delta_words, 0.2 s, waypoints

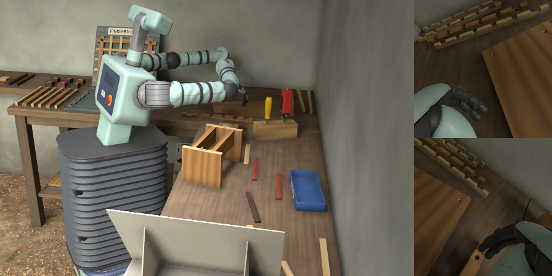R 162 799 2214, -17 95 25, 97 21 -14, 54, tips 13 6 104, 17 73 106, 4 73 105. L 147 826 2454, -21 92 -33, -90 -31 -31, 54, tips 12 -6 105, 18 -73 105, 4 -73 105. Base. Camera 893, 1 41 91, 100 -2 0

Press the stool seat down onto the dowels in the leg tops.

R left 4 down 22 away 27 tipaway 1 cw 3 tipleft 1 open 1t500500500i500500500m500500500 L away 1 tipaway 0 open 1t500500500i500500500m500500500 B500500500
